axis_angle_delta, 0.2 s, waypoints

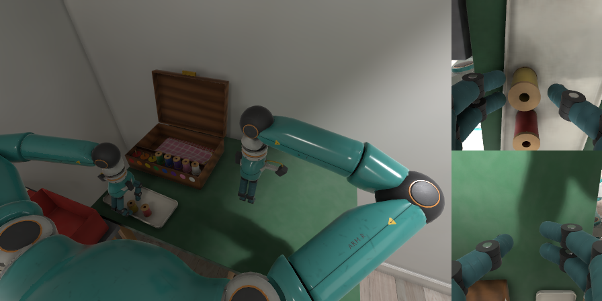R 394 -180 962, 0 0 -100, -99 14 0, 24, tips 0 -21 146, 12 20 146, -12 20 147. L 355 223 820, 0 0 -100, 99 -15 0, 39, tips 0 29 145, 12 -28 146, -12 -27 147. Base. Camera 1 -219 1479, 71 20 -68, 24 -97 -3

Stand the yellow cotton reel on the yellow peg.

right position: 0.0 0.0 0.0; gripper: 2.4; thumb: 0.0 0.0 0.0; index: 0.0 0.0 0.0; middle: 0.0 0.0 0.0
left position: 0.0 0.0 0.0; gripper: 3.0; thumb: 0.0 -0.5 0.0; index: 0.0 0.5 0.0; middle: 0.0 0.5 0.0
base: 0.0 0.0 0.0
